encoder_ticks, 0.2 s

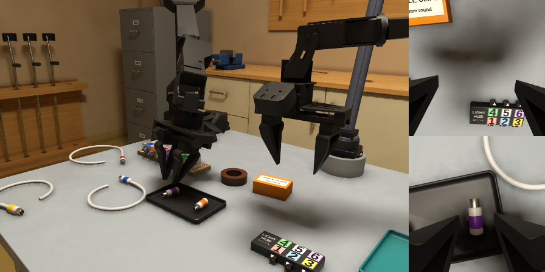R joints 46 11 113 -17 49 -115, 363 -217 44, 25 -5 -97, -16 -99 1, 30. L joints 64 34 61 -1 84 63, 289 6 109, 2 1 -100, 1 100 1, 66. Camera 787 218 315, -74 -61 -29, -64 77 0
2573,2175,3336,1859,2602,744,30,2778,2439,2745,2033,3007,2770,66

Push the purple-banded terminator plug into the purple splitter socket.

2573,2184,3342,1855,2586,748,30,2778,2439,2745,2033,3007,2770,66
